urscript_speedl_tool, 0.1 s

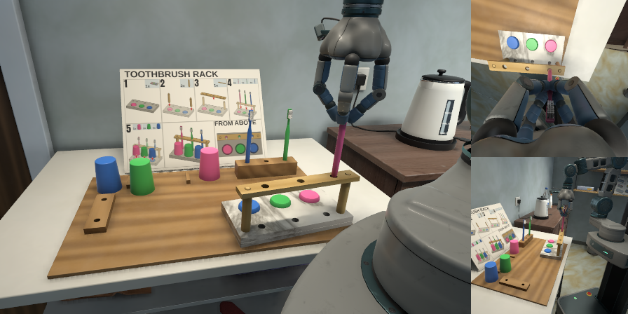R 200 139 528, 0 100 0, 93 0 -37, 5, tips 0 -10 156, 10 0 158, 0 14 156, -14 0 157. Base. Camera 1147, 1 40 92, 100 -3 0

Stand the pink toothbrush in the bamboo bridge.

speedl(in_tool([-0.002, 0.005, 0.137, 0.00, 0.00, 0.00]), a=5)
rq_move(255)
set_thumb([0.000, 0.000, 0.000])
set_index([0.000, 0.000, 0.000])
set_middle([0.000, 0.000, 0.000])
set_ring([0.000, 0.000, 0.000])
set_base([0.000, 0.000, 0.00])
